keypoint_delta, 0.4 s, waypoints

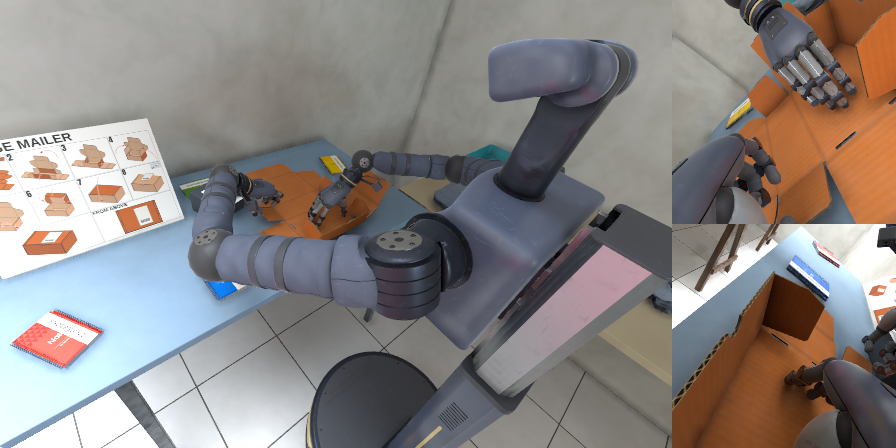R 81 690 810, -2 100 0, -80 -1 -60, 96, tips 15 -14 122, 22 107 124, 2 119 123, -13 107 121, -28 103 103. L -127 663 793, 3 97 22, -73 18 -66, 19, tips 17 -25 105, 17 -73 107, 6 -44 75, -10 -40 66, -22 -39 59. Base. Camera 703, 10 65 75, 99 -15 0

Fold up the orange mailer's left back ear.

R500518502501498497509503502t500511503i499498501m502483504r500500500l500501499 L488524494497500496504499502t500504501i500501500m500500500r500500500l500500500 B500500500
